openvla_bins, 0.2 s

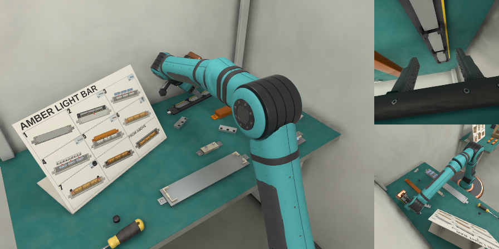R 26 -142 1256, 49 34 80, -65 -47 60, 64. Camera 732, -1 -78 -63

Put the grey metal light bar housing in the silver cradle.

132 134 140 128 128 128 148
